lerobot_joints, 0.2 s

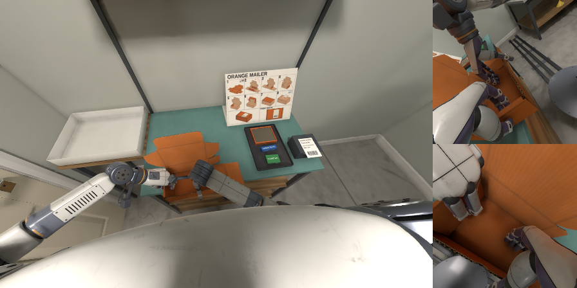R joints 8 6 -54 107 2 -96 53, 319 41 886, -41 4 -91, 91 5 -41, 83, tips 15 -3 124, 21 97 125, 4 94 125, -12 90 122, -28 91 109. L joints 12 57 -47 112 77 -52 -56, 343 187 901, 0 -1 -100, -5 100 -1, 17, tips 15 -33 123, 24 -65 125, 6 -65 124, -10 -41 61, -21 -40 55. Torso joints 870. Base. Head -9 57. Camera 118 -10 1568, 53 -8 -84, -15 -99 0
{"right_j1.pos": 7.8, "right_j2.pos": 6.1, "right_j3.pos": -53.6, "right_j4.pos": 106.7, "right_j5.pos": 1.9, "right_j6.pos": -95.9, "right_j7.pos": 53.1, "right_grip.pos": 87, "right_thumb_x.pos": 14.9, "right_thumb_y.pos": -3.2, "right_thumb_z.pos": 124.5, "right_index_x.pos": 21.1, "right_index_y.pos": 96.6, "right_index_z.pos": 125.1, "right_middle_x.pos": 3.8, "right_middle_y.pos": 93.8, "right_middle_z.pos": 125.0, "right_ring_x.pos": -12.3, "right_ring_y.pos": 89.5, "right_ring_z.pos": 121.5, "right_little_x.pos": -27.7, "right_little_y.pos": 91.1, "right_little_z.pos": 108.6, "left_j1.pos": 11.8, "left_j2.pos": 56.8, "left_j3.pos": -47.2, "left_j4.pos": 112.4, "left_j5.pos": 77.4, "left_j6.pos": -52.0, "left_j7.pos": -56.0, "left_grip.pos": 18, "left_thumb_x.pos": 15.1, "left_thumb_y.pos": -33.0, "left_thumb_z.pos": 123.0, "left_index_x.pos": 23.5, "left_index_y.pos": -65.0, "left_index_z.pos": 125.0, "left_middle_x.pos": 5.9, "left_middle_y.pos": -65.1, "left_middle_z.pos": 124.0, "left_ring_x.pos": -9.7, "left_ring_y.pos": -41.0, "left_ring_z.pos": 61.4, "left_little_x.pos": -21.0, "left_little_y.pos": -40.2, "left_little_z.pos": 55.4, "t1.pos": 870.5, "forward.pos": 0.0, "left.pos": 0.0, "turn_left.pos": 0.0, "pan.pos": -8.6, "tilt.pos": 57.3}

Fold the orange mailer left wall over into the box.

{"right_j1.pos": 7.5, "right_j2.pos": 6.1, "right_j3.pos": -53.5, "right_j4.pos": 105.2, "right_j5.pos": 3.0, "right_j6.pos": -96.2, "right_j7.pos": 52.6, "right_grip.pos": 87, "right_thumb_x.pos": 14.9, "right_thumb_y.pos": -2.6, "right_thumb_z.pos": 124.6, "right_index_x.pos": 21.2, "right_index_y.pos": 95.6, "right_index_z.pos": 125.6, "right_middle_x.pos": 3.8, "right_middle_y.pos": 96.2, "right_middle_z.pos": 124.9, "right_ring_x.pos": -12.3, "right_ring_y.pos": 96.4, "right_ring_z.pos": 121.5, "right_little_x.pos": -27.6, "right_little_y.pos": 97.6, "right_little_z.pos": 105.8, "left_j1.pos": 11.2, "left_j2.pos": 57.1, "left_j3.pos": -46.6, "left_j4.pos": 111.8, "left_j5.pos": 80.5, "left_j6.pos": -51.0, "left_j7.pos": -58.6, "left_grip.pos": 1, "left_thumb_x.pos": 17.1, "left_thumb_y.pos": -48.0, "left_thumb_z.pos": 118.0, "left_index_x.pos": 22.5, "left_index_y.pos": -57.0, "left_index_z.pos": 123.0, "left_middle_x.pos": 5.9, "left_middle_y.pos": -60.1, "left_middle_z.pos": 123.0, "left_ring_x.pos": -10.5, "left_ring_y.pos": -41.0, "left_ring_z.pos": 61.0, "left_little_x.pos": -20.6, "left_little_y.pos": -40.3, "left_little_z.pos": 55.3, "t1.pos": 869.5, "forward.pos": 0.0, "left.pos": -0.1, "turn_left.pos": 0.0, "pan.pos": -8.6, "tilt.pos": 57.3}
